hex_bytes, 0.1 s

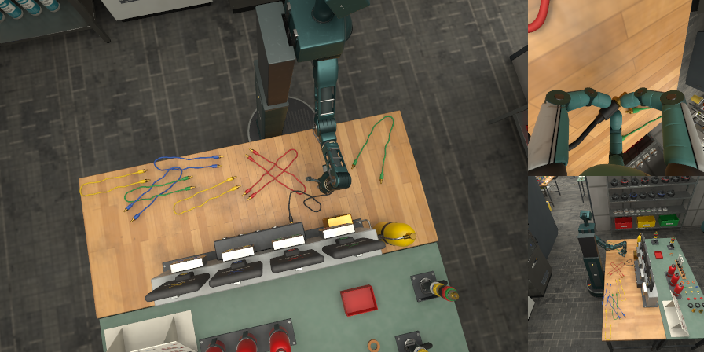R 314 1411 205, 20 88 43, 63 -45 63, 17, tips 0 -17 135, 14 8 135, -16 9 135. Base. Camera 1482, 0 99 14, 100 0 0

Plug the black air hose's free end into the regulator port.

7AC81A7F97966F488CFC2800800800800800800800800800800800800
